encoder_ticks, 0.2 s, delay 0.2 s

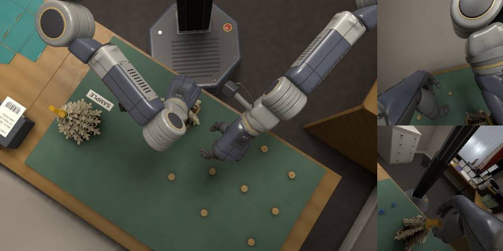R joints 18 67 -78 55 96 -105 -119, 462 -93 280, 0 0 -100, -92 38 0, 28, tips 15 25 124, 24 69 126, 6 68 125, -9 40 65, -21 39 59. L joints 25 71 -89 70 84 -40 20, 589 -24 327, -16 -40 -90, -89 46 -4, 30, tips 15 -16 125, 15 -78 126, 6 -44 74, -10 -40 66, -21 -39 60. Torso joints 822. Base. Camera 651 -78 1173, -12 1 -99, 7 100 0
2248,2808,1163,2670,3141,852,695,28,15,25,124,24,69,126,6,68,125,-9,40,65,-21,39,59,2336,2858,1037,2845,3000,1598,2274,30,15,-16,125,15,-78,126,6,-44,74,-10,-40,66,-21,-39,60,822,0,0,2048

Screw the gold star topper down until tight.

2186,2821,1139,2618,3108,800,533,28,15,25,124,24,69,125,6,68,125,-9,40,65,-21,39,60,2335,2858,1037,2845,3000,1597,2276,30,15,-16,125,15,-78,126,6,-44,74,-11,-40,65,-20,-39,60,822,0,0,2048
